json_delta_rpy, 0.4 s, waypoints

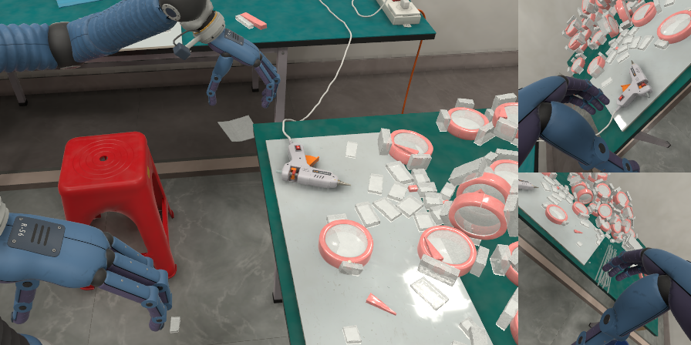R 635 -295 294, 0 0 -100, 100 0 0, 116, tips 15 -27 139, 23 111 142, 6 111 142, -11 111 137. L 837 251 162, -1 0 -100, -99 11 1, 93, tips 15 14 141, 23 -95 142, 6 -94 142, -10 -95 137. Camera 777 -581 742, 9 72 -69, 99 -12 1

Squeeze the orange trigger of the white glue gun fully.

{"right": {"position": {"x": -0.3, "y": -0.4, "z": 0.2}, "rotation": {"roll": 0.0, "pitch": -0.1, "yaw": 0.0}}, "left": {"position": {"x": 84.5, "y": -26.5, "z": -51.5}, "rotation": {"roll": 0.0, "pitch": -0.3, "yaw": -7.9}, "grip": 0.73, "thumb": {"thumb_x": -0.8, "thumb_y": -1.4, "thumb_z": -0.2}, "index": {"index_x": 0.0, "index_y": 2.2, "index_z": 0.0}, "middle": {"middle_x": 0.0, "middle_y": 1.9, "middle_z": 0.0}, "ring": {"ring_x": 0.0, "ring_y": 2.0, "ring_z": 0.0}}}
